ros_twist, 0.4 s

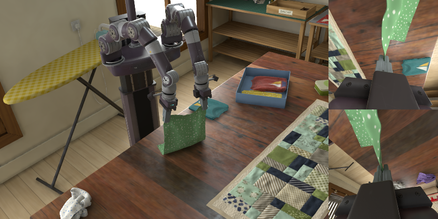R 522 -104 266, 0 -19 -98, 100 -5 1, 5. L 530 113 264, 1 6 -100, -100 5 -1, 2. Base. Camera 1719 -625 1214, -76 33 -56, 45 89 -9

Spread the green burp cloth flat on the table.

right_twist: {linear: {x: -0.068, y: -0.003, z: -0.002}, angular: {x: 0.00, y: 0.00, z: 0.00}}
right_gripper: {position: 0.000}
left_twist: {linear: {x: -0.068, y: -0.003, z: 0.000}, angular: {x: 0.00, y: 0.00, z: 0.00}}
left_gripper: {position: 0.000}
cmd_vel: {linear: {x: 0.070, y: 0.002}, angular: {z: -0.001}}
